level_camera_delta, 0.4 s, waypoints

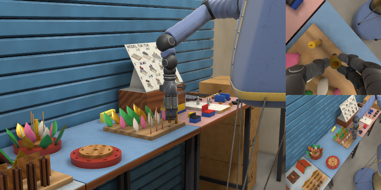R 127 447 1810, 0 100 0, 12 0 -99, 16, tips 0 -18 176, 15 21 178, -15 19 178. Base. Camera 503, 0 19 98, 100 1 0

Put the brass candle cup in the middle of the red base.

R493396489500498500485t500512495i500490497m500491497 B500500500
